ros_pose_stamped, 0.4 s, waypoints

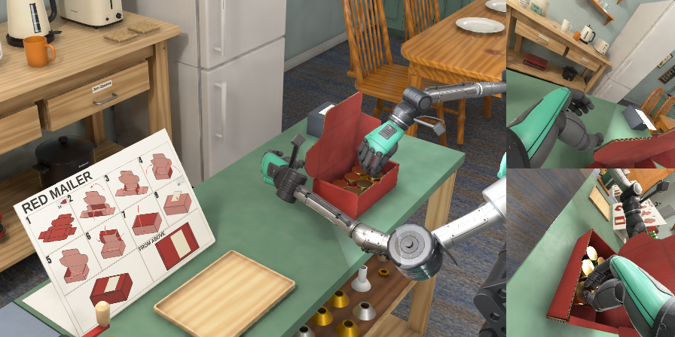R 506 -52 881, 21 -4 -98, 26 96 1, 7, tips 15 36 124, 21 58 125, 4 58 125, -12 59 121, -28 61 109. L 671 132 949, 4 -94 -34, -100 -4 0, 49, tips 15 -15 125, 21 -79 125, 4 -79 126, -12 -79 122, -27 -81 109. Base. Camera -76 1454 1805, 47 -72 -50, -83 -55 1
right_pose: {position: {x: 0.5058, y: -0.0520, z: 0.8813}, orientation: {x: 0.132, y: 0.985, z: -0.008, w: 0.106}}
right_gripper: {position: 0.0070}
right_thumb: {thumb_x: 0.0149, thumb_y: 0.0358, thumb_z: 0.1241}
right_index: {index_x: 0.0208, index_y: 0.0575, index_z: 0.1248}
right_middle: {middle_x: 0.0041, middle_y: 0.0581, middle_z: 0.1254}
right_ring: {ring_x: -0.0124, ring_y: 0.0591, ring_z: 0.1214}
right_little: {little_x: -0.0276, little_y: 0.0613, little_z: 0.1093}
left_pose: {position: {x: 0.6713, y: 0.1317, z: 0.9487}, orientation: {x: 0.591, y: -0.567, z: 0.414, w: 0.397}}
left_gripper: {position: 0.0487}
left_thumb: {thumb_x: 0.0153, thumb_y: -0.0148, thumb_z: 0.1247}
left_index: {index_x: 0.0212, index_y: -0.0786, index_z: 0.1255}
left_middle: {middle_x: 0.0041, middle_y: -0.0786, middle_z: 0.1257}
left_ring: {ring_x: -0.0124, ring_y: -0.0793, ring_z: 0.1216}
left_little: {little_x: -0.0274, little_y: -0.0813, little_z: 0.1094}
base: {forward: 0.0000, left: 0.0000, turn_left: 0.000}

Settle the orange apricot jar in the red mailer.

right_pose: {position: {x: 0.5055, y: -0.0537, z: 0.8689}, orientation: {x: 0.136, y: 0.986, z: -0.015, w: 0.098}}
right_gripper: {position: 0.0131}
right_thumb: {thumb_x: 0.0160, thumb_y: 0.0351, thumb_z: 0.1237}
right_index: {index_x: 0.0218, index_y: 0.0639, index_z: 0.1267}
right_middle: {middle_x: 0.0039, middle_y: 0.0584, middle_z: 0.1254}
right_ring: {ring_x: -0.0124, ring_y: 0.0586, ring_z: 0.1214}
right_little: {little_x: -0.0277, little_y: 0.0613, little_z: 0.1093}
left_pose: {position: {x: 0.6726, y: 0.1318, z: 0.9474}, orientation: {x: 0.592, y: -0.566, z: 0.414, w: 0.397}}
left_gripper: {position: 0.0490}
left_thumb: {thumb_x: 0.0152, thumb_y: -0.0140, thumb_z: 0.1244}
left_index: {index_x: 0.0211, index_y: -0.0788, index_z: 0.1255}
left_middle: {middle_x: 0.0047, middle_y: -0.0787, middle_z: 0.1253}
left_ring: {ring_x: -0.0124, ring_y: -0.0791, ring_z: 0.1216}
left_little: {little_x: -0.0274, little_y: -0.0814, little_z: 0.1094}
base: {forward: 0.0002, left: 0.0000, turn_left: 0.000}
